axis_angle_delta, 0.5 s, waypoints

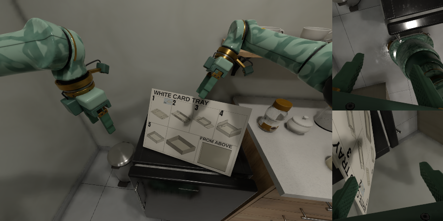R 545 -78 374, -32 47 -82, -92 6 39, 91. L 380 221 352, 5 -6 -100, -46 -89 3, 69. Base. Head 6 40. Camera 137 9 624, 76 7 -65, 10 -100 0

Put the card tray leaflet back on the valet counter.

right position: 3.4 0.6 -2.1; rotation: 0.16 0.43 -0.89 13.3; gripper: 8.7
left position: 0.0 0.0 0.0; rotation: 0.04 -0.64 -0.77 0.3
base: 0.0 0.0 0.0
